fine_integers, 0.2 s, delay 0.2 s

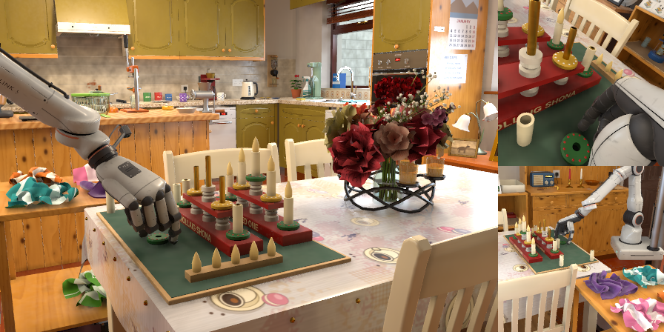R 575 168 802, 15 22 -96, 81 -59 -1, 42, tips 22 22 177, 22 110 179, 9 62 105, -14 57 94, -30 55 85. Camera 695 -863 1136, 8 98 -18, 100 -9 -1
57461,16768,80163,-26693,-13491,-3576,4219,2160,2242,17671,2189,10978,17855,902,6205,10528,-1399,5684,9388,-2985,5516,8460

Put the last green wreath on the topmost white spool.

57453,16763,80129,-26700,-13482,-3599,3184,2161,3143,17671,2198,10078,17855,903,6206,10540,-1409,5716,9327,-2946,5510,8463
